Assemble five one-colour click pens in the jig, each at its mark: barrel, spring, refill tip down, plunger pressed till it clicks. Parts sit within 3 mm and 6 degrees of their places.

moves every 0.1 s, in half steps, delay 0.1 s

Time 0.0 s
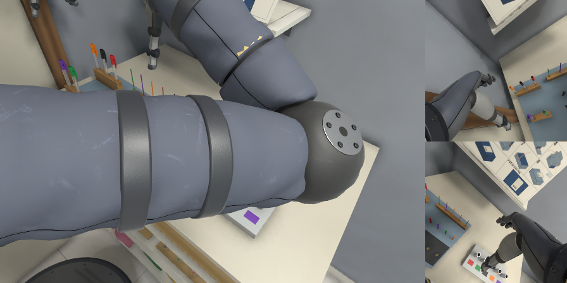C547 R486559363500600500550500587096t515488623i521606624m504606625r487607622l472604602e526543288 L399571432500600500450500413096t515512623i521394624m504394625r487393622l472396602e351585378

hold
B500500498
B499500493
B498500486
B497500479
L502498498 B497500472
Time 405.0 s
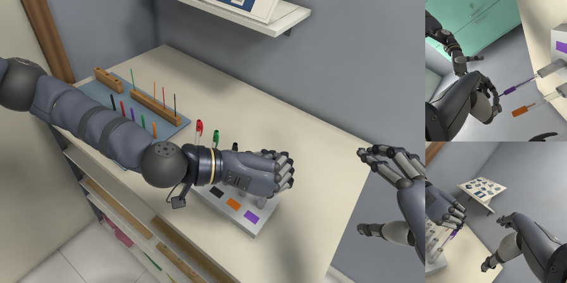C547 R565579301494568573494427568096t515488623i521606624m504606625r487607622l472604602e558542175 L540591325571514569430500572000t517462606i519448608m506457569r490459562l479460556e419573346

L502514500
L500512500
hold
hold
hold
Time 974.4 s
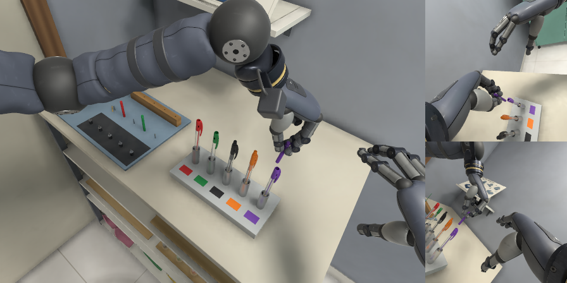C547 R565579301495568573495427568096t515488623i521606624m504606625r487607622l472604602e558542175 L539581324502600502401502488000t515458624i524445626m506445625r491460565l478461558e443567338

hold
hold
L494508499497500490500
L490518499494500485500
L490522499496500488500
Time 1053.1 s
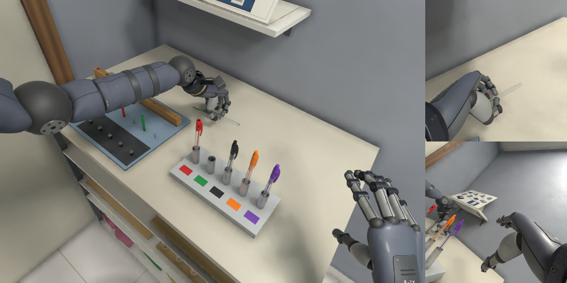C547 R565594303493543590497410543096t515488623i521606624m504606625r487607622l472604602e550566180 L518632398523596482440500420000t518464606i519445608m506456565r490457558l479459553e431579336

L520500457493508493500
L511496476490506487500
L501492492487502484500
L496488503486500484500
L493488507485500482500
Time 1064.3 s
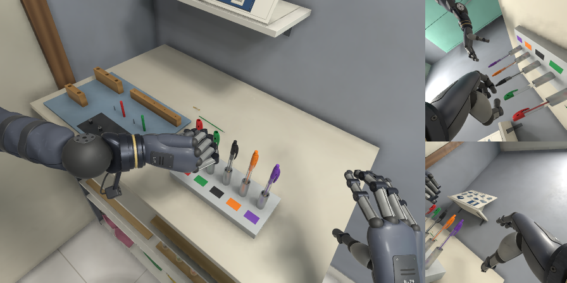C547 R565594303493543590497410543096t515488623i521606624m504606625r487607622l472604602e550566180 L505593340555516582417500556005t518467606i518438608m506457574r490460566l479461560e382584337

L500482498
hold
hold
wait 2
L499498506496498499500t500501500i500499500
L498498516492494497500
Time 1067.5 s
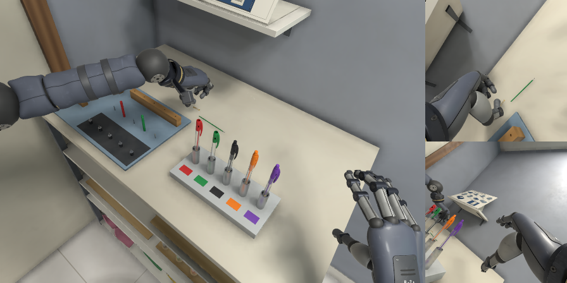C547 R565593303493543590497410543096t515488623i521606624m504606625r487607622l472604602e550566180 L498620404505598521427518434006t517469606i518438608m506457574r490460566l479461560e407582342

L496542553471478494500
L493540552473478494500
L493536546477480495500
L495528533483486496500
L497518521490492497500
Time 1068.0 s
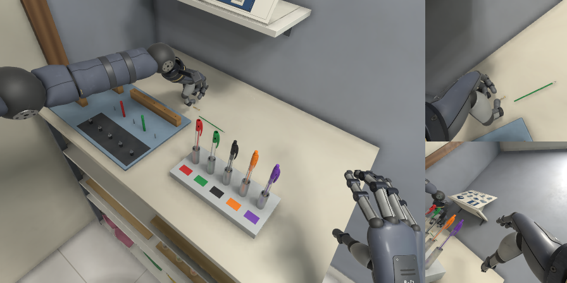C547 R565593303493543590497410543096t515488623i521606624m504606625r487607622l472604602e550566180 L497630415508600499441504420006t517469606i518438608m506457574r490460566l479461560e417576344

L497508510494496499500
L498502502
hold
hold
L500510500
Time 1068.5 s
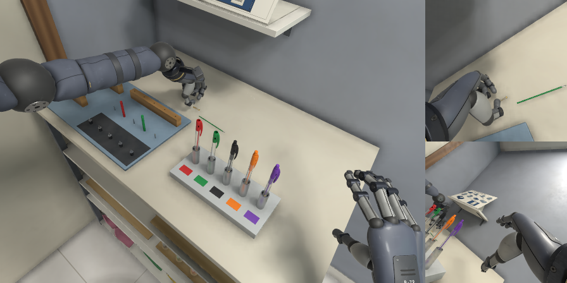C547 R565593303493543590497410543096t515488623i521606624m504606625r487607622l472604602e550566180 L496632418510599494444500417006t517469606i518438608m506457574r490460566l479461560e421573345

L498520500502500502500
L498526500
L498528500
L500524498
L500518498
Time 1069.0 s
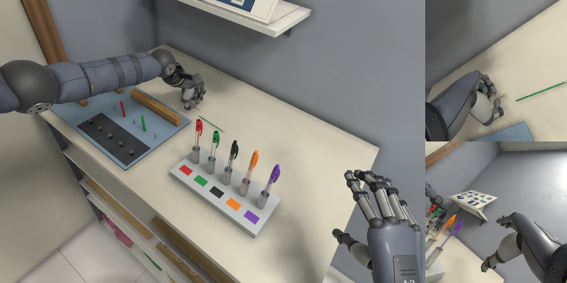C547 R565593303493543590497410543096t515488623i521606624m504606625r487607622l472604602e550566180 L496638418509599495444501417006t517469606i518438608m506457574r490460566l479461560e423573345

L500510500
hold
hold
Lt500496500i500504500
Lt500495500i500505500
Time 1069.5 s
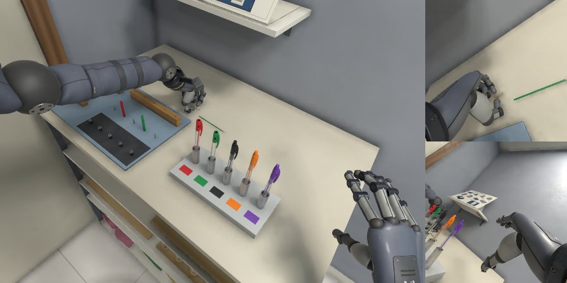C547 R565593303493543590497410543096t515488623i521606624m504606625r487607622l472604602e550566180 L496640418509599495444501417006t518468606i518438608m506457574r490460566l479461560e425573344

hold
Li501505500
Li501505500
Lt500498500
Lt500498500i500504500
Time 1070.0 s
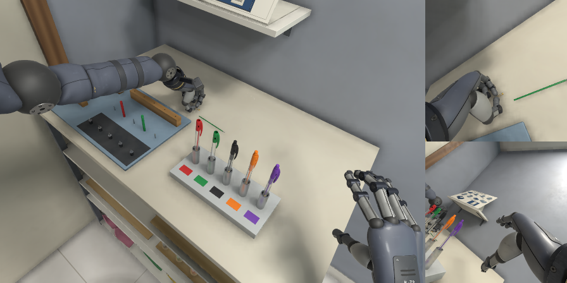C547 R565593303493543590497410543096t515488623i521606624m504606625r487607622l472604602e550566180 L496640418509599495444501417000t518463606i519446608m506457574r490460566l479461560e425573344

Lt500497500
Lt500500499i500501499r500500499l500500499
Lm500500497r500500498l500499498
Lr500500497l501500497
Lt500498500i500502500m500500497r500500497l501500497
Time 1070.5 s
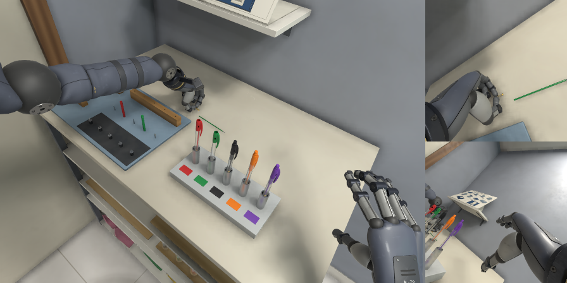C547 R565593303493543590497410543096t515488623i521606624m504606625r487607622l472604602e550566180 L496640418509599495444501417000t517463605i519447607m506457572r490460565l478461558e425573344

Lm500500497l500499498
hold
Lr499499499l500499499
hold
L498498500
L498492500
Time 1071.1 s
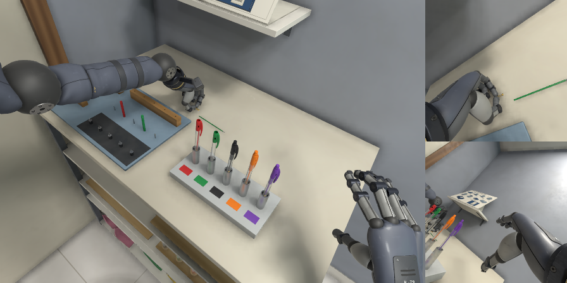C547 R565593303493543590497410543096t515488623i521606624m504606625r487607622l472604602e550566180 L496639418509599495444501417000t517462606i519448607m506457569r490459561l479459555e424573344

L500486500
L500480500500498500500i500502499r500499499
L500480500
L500480500
L500480500
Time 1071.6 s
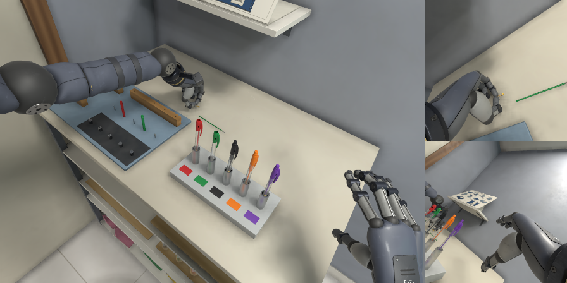C547 R565593303493543590497410543096t515488623i521606624m504606625r487607622l472604602e550566180 L496636418509599495445501417000t517462606i519448608m506457569r490459561l479459555e422574345

L500482500
hold
L500496500
hold
hold
L500486500
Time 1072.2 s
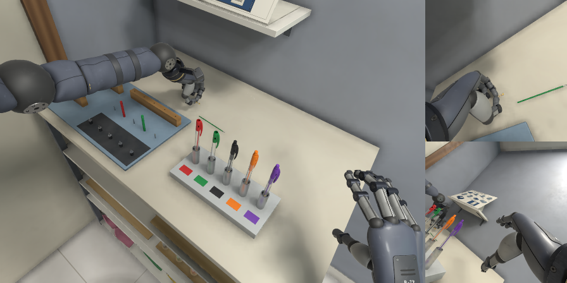C547 R565593303493543590497410543096t515488623i521606624m504606625r487607622l472604602e550566180 L496633418509599495445501417000t517462606i519448608m506457569r490459561l479459555e421574345

L500468500
L500442500
L500420500
L500402500
L500394498e485472524
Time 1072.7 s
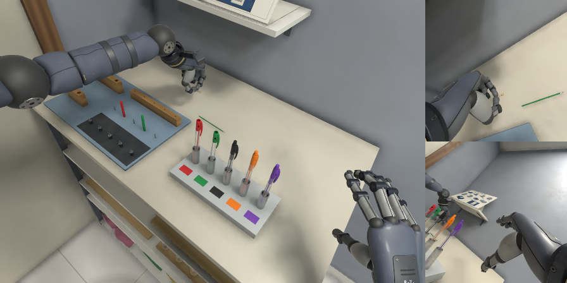C547 R565593303493543590497410543096t515488623i521606624m504606625r487607622l472604602e550566180 L496616418509600495445501417000t517462606i519448608m506457569r490459561l479459555e417572348

L501390496
L503394492500502502500
L503416481505510503500
L506440475511518506500
L508462471518524510500
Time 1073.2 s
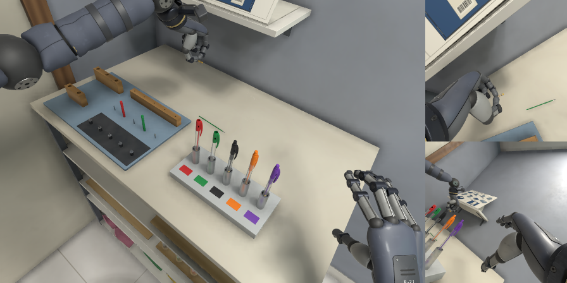C547 R565593303493543590497410543096t515488623i521606624m504606625r487607622l472604602e550566180 L497593415507600498441502419000t517462606i519448608m506457569r490459561l479459555e415566352

L508472473522526511500
L508480471522528513500
L508480469520528513500
L507482467520528513500
L507484465522528511500
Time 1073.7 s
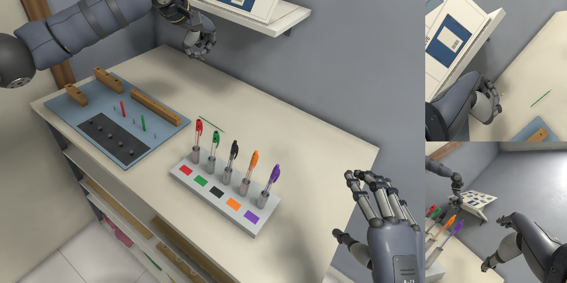C547 R565593303493543590497410543096t515488623i521606624m504606625r487607622l472604602e550566180 L499585407497598519421509440000t517462606i519448608m506457569r490459561l479459555e411566353

L509484462522528511500
L509484462522528511500
L507482465522528513500
L507484465520528513500
L509486462520528511500
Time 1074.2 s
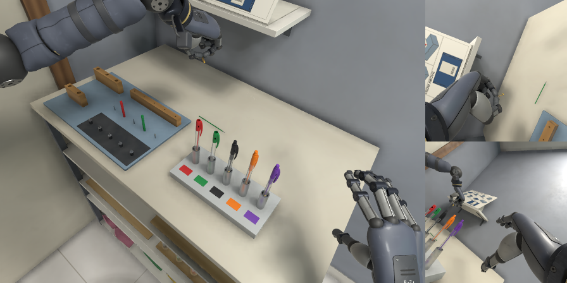C547 R565593303493543590497410543096t515488623i521606624m504606625r487607622l472604602e550566180 L500581399494592538408510462000t517462606i519448608m506457569r490459561l479459555e408566353

L507488463522528511500
L507488463522528513500
L507490463520528513500
L507492463520528511500
L507494463522528509500
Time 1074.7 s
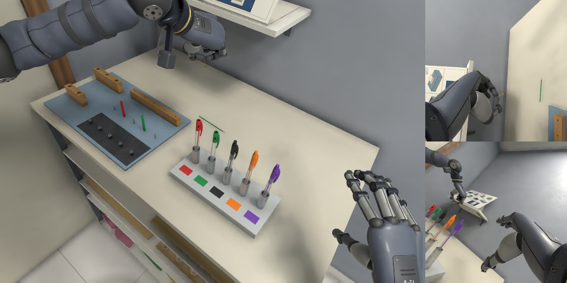C547 R565593303493543590497410543096t515488623i521606624m504606625r487607622l472604602e550566180 L503577388498581559400503491000t517462606i519448608m506457569r490459561l479459555e405565354

L506494461523528503500
L504496461520528497500
L502498461519528491500
L502500461519528489500
L504502461521528489500e459506496
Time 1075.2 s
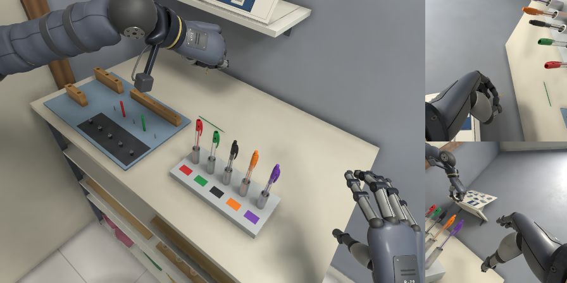C547 R565593303493543590497410543096t515488623i521606624m504606625r487607622l472604602e550566180 L504576379515569571401505515000t517462606i519448608m506457569r490459561l479459555e399566354

L504502461521528489500
L504504461521528489500
L504506461519530489500
L505508463519530489500
L505508463520528487500
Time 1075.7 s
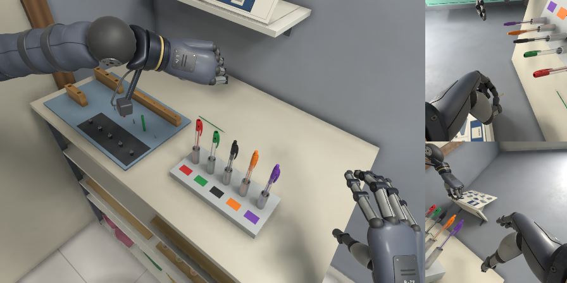C547 R565593303493543590497410543096t515488623i521606624m504606625r487607622l472604602e550566180 L507576369541552575410509542000t517462606i519448608m506457569r490459561l479459555e390568352

L504508461520528487500
L504506461519528489500
L505506463519528489500
L505508463521528489500
L505508463521528489500
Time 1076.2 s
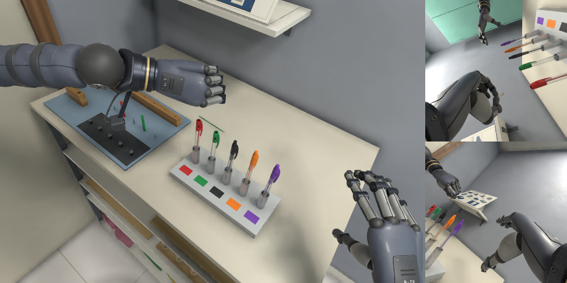C547 R565593303493543590497410543096t515488623i521606624m504606625r487607622l472604602e550566180 L509577358564533569425509566000t517462606i519448608m506457569r490459561l479459555e382569350

L505508465521528489500
L506508471519530489500
L505512477519528489500
L503530479513520492500
L503546479507510495500
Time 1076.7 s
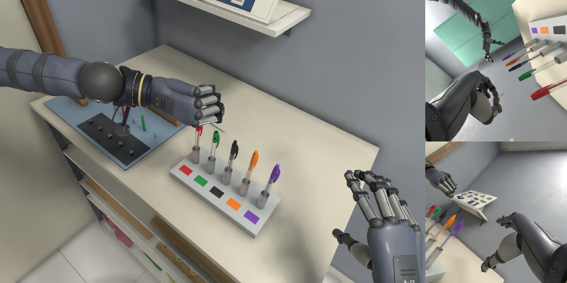C547 R565593303493543590497410543096t515488623i521606624m504606625r487607622l472604602e550566180 L511581349583514554446501584000t517462606i519448608m506457569r490459561l479459555e379566352

L502546486504504499500
L501536494
L500522498
hold
hold
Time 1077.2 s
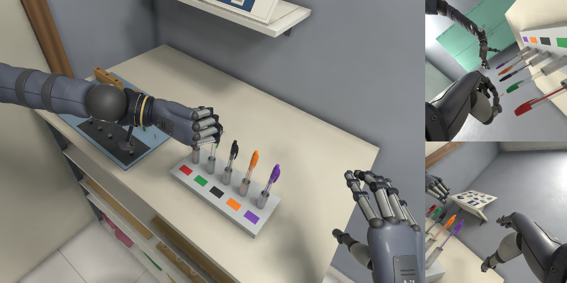C547 R565593303493543590497410543096t515488623i521606624m504606625r487607622l472604602e550566180 L511589347584512553447500585000t517462606i519448608m506457569r490459561l479459555e380570349

hold
L502506500
L504514499500500498500
L502518500
L500518500
L496514503
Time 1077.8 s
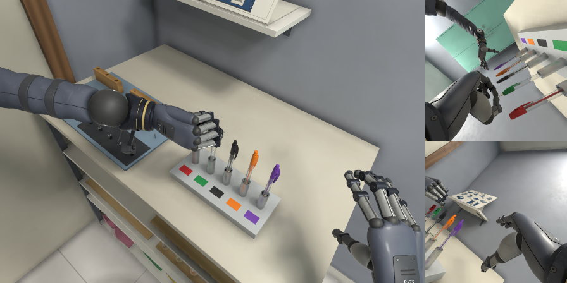C547 R565593303493543590497410543096t515488623i521606624m504606625r487607622l472604602e550566180 L512592347584512553447500585000t517462606i519448608m506457569r490459561l479459555e380573347

L494510503
L494506503
L496502503
L496500503
hold
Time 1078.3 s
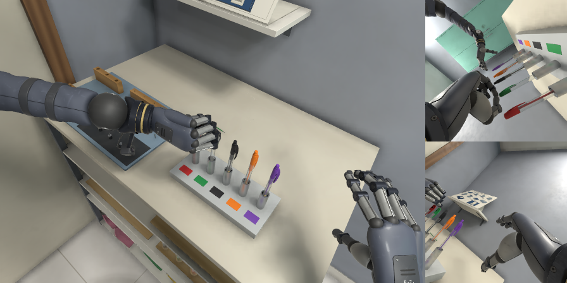C547 R565593303493543590497410543096t515488623i521606624m504606625r487607622l472604602e550566180 L511594348584512553447500585000t517462606i519448608m506457569r490459561l479459555e379573347

L500500500
L502500498
hold
L502498498
hold
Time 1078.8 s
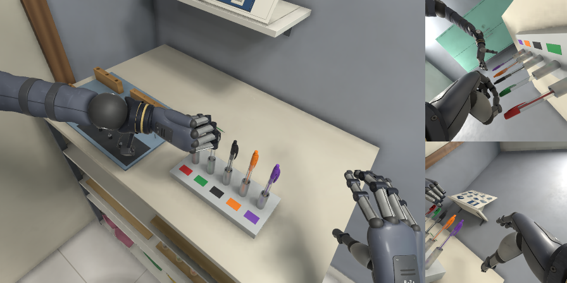C547 R565593303493543590497410543096t515488623i521606624m504606625r487607622l472604602e550566180 L511594348584512553447500585000t517462606i519448608m506457569r490459561l479459555e379573347

hold
hold
L500500500
hold
Lm500500501r500500501l500501501
Li500501500
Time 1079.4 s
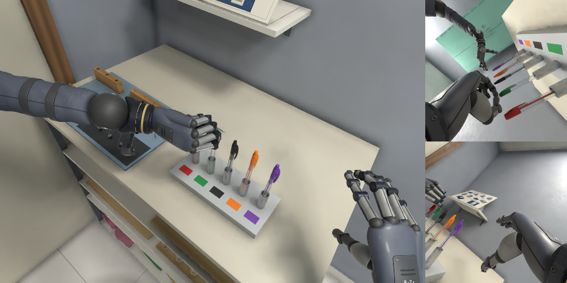C547 R565593303493543590497410543096t515488623i521606624m504606625r487607622l472604602e550566180 L511594348584512553447500585000t517462606i519448608m506457569r490459561l479460555e380573347

Lm500500502r500500502
Ll501500501
hold
Lt501500500m500500501l501500501
Lr500501501
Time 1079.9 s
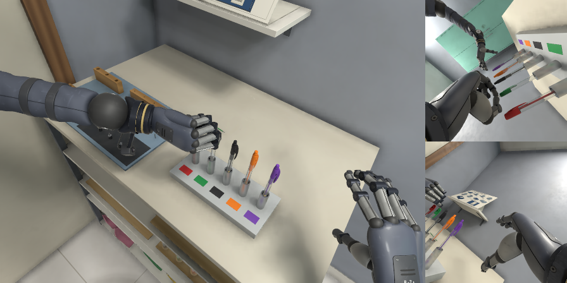C547 R565593303493543590497410543096t515488623i521606624m504606625r487607622l472604602e550566180 L511594348584512553447500585000t517462606i519448608m506457570r490459563l479460557e380573347

L498500500l500500501
Lm500499501
L496500501
L496500501
L496500499t499500500
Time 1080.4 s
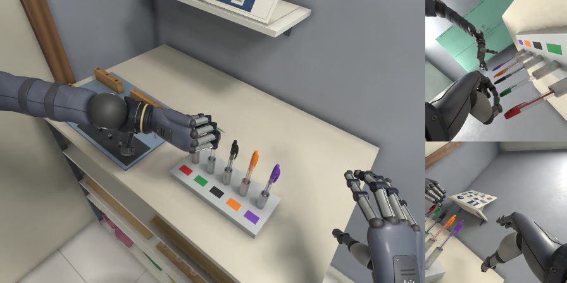C547 R565593303493543590497410543096t515488623i521606624m504606625r487607622l472604602e550566180 L510594348584512553447500585000t518462606i519448608m507456571r490460564l479460558e379573347

hold
hold
hold
hold
L502500500
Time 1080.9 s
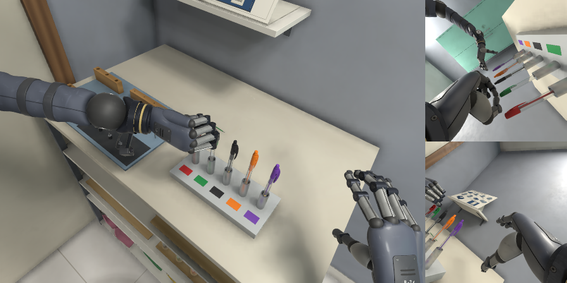C547 R565593303493543590497410543096t515488623i521606624m504606625r487607622l472604602e550566180 L510594348584512553447500585000t517463606i519448608m507456572r490460564l479460558e379573346

L504500499
hold
L502500500
L502500500
hold
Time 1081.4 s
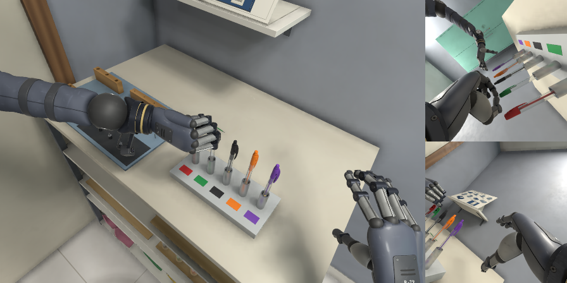C547 R565593303493543590497410543096t515488623i521606624m504606625r487607622l472604602e550566180 L511594347584512553447501585000t517463606i519448608m507456572r490460564l479460558e379573346

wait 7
L500500498
hold
hold
hold
hold
hold
Li500501500
Lt500502500i500498500
hold
Li499496500
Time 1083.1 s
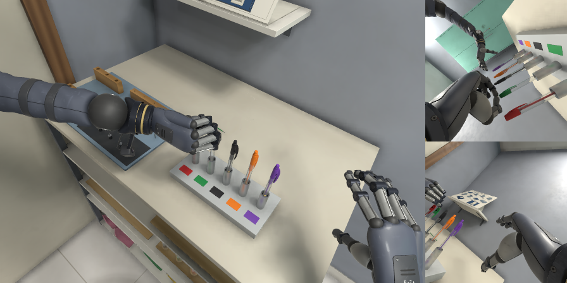C547 R565593303493543590497410543096t515488623i521606624m504606625r487607622l472604602e550566180 L511594347584512553447500585000t517464606i519447608m507456572r490460564l479460558e379573346

Lt500498500m500500501r500500501l500500501
Lm500500502r500500502
Li500499500l500500501
hold
Ll501500501
hold
R500494500498500500500
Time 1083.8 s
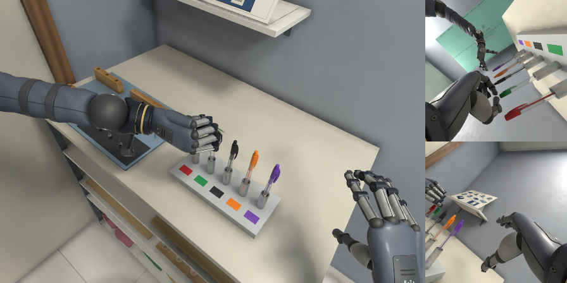C547 R565593303493543590497410543096t515488623i521606624m504606625r487607622l472604602e550566180 L511594347584512553447500585000t517462606i519444608m507456574r490460566l479461559e379573346

R500486498494500499500
R500472498486500498500 L500500500
R500458498475500498500
R499448496471500498500
R499446496471500498500
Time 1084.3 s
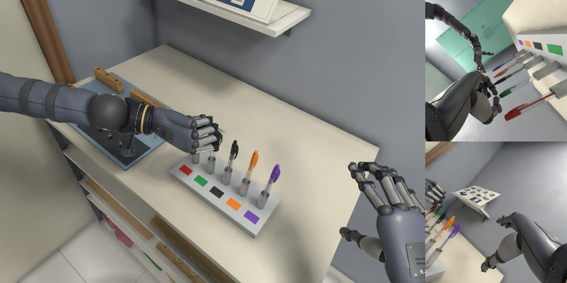C547 R565587303494554584496416554096t515488623i521606624m504606625r487607622l472604602e553558178 L511594347584512553447500585000t517462606i519444608m507456574r490460566l479460559e380573346

R497454496473500498500
R500466498482500499500
R502480498490500499500
hold
hold
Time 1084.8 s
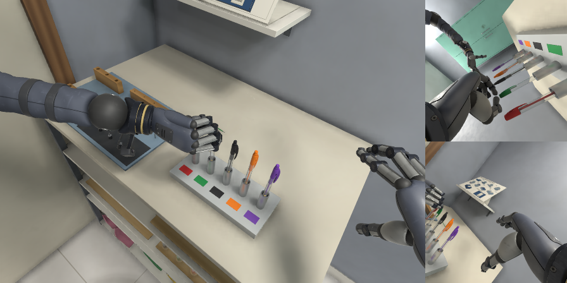C547 R565578301495568573495427568096t515488623i521606624m504606625r487607622l472604602e558542175 L511594347584512553447501585000t517462606i519444608m507456574r490460566l479460559e380574346

R498502500500500500500
hold
hold
hold
L499490504t500504500i499496500
L499480508498498500500t500505500i499495500
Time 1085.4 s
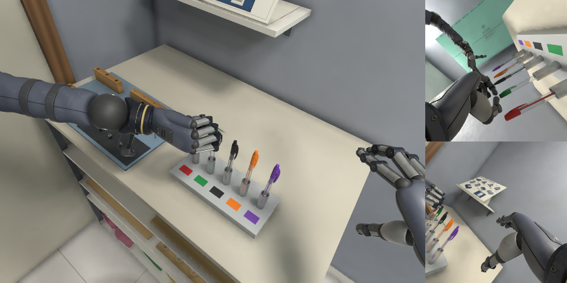C547 R565579301495568573495427568096t515488623i521606624m504606625r487607622l472604602e558542175 L511593348584512553447500585000t517463606i518443608m507456574r490460566l479460559e379573347

L500480512490492501500
L498486516480484501500
L497492523474478502500
L498494529472476502500
L499496533470476502500
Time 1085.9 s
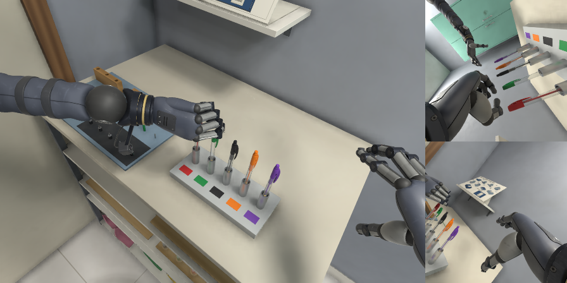C547 R565579301495568573495427568096t515488623i521606624m504606625r487607622l472604602e558542175 L510590352577521560437512577004t517467606i518439608m507456574r490460566l479460559e379575345

L497502535470476502500
L499506533470476502500
L498508529470476502500
L500512526472476502500
L500518528472476502500
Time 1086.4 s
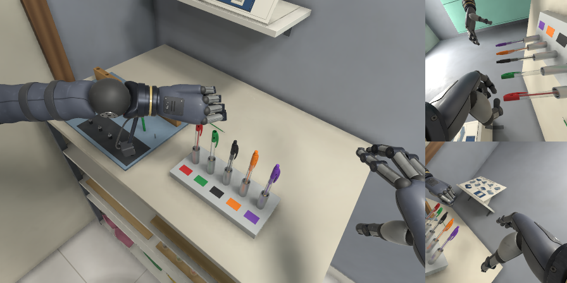C547 R565579301495568573495427568096t515488623i521606624m504606625r487607622l472604602e558542175 L509592361562541567422529555004t517467606i518439608m507456574r490460566l479460559e381583339

L499522533472476502500
L499522533470476502500
L499522533470474502500
L499522533472474502500
L499522533472476502500
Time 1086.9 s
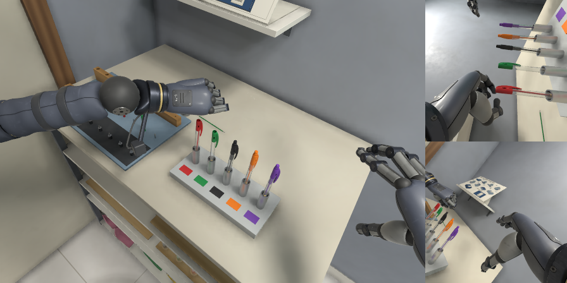C547 R565579301495568573495427568096t515488623i521606624m504606625r487607622l472604602e558542175 L508599370544563564411539523004t517467606i518439608m507456574r490460566l479460559e389591330

L499520535472476502500
L499520535470476502500
L497522535470476502500
L497522535472476502500
L499522535472476502500
